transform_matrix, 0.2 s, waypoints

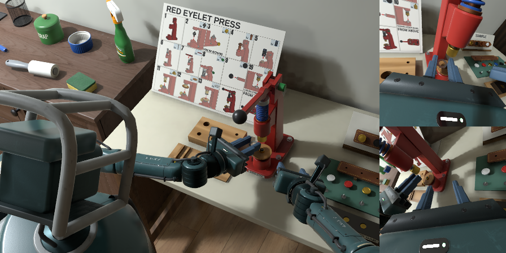R 575 -86 911, 64 59 -50, 48 -81 -34, 48. L 594 51 907, 95 -14 -26, -14 -99 1, 25. Base. Camera -99 -454 1877, 48 51 -72, 65 -75 -10
right matrix: 0.602 0.484 0.635 0.575 0.028 -0.808 0.589 -0.086 0.798 -0.337 -0.499 0.911; gripper: 0.048
left matrix: 0.263 -0.144 0.954 0.594 -0.032 -0.990 -0.140 0.051 0.964 0.006 -0.265 0.907; gripper: 0.025
base: 0.000 0.000 0.000

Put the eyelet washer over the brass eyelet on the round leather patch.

right matrix: 0.603 0.483 0.635 0.576 0.026 -0.807 0.590 -0.086 0.798 -0.339 -0.499 0.911
left matrix: 0.229 -0.169 0.959 0.604 -0.036 -0.986 -0.165 0.035 0.973 0.004 -0.232 0.897; gripper: 0.021
